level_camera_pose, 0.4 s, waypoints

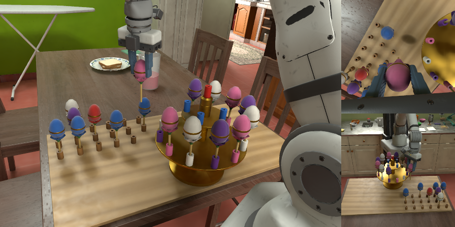R -69 260 700, 4 99 9, 90 0 -44, 39. Base. Camera 535, 3 49 87, 100 -7 0
R483565425504599509590500456039 B500500500

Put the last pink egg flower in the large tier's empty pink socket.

R505566423505599509590500456035
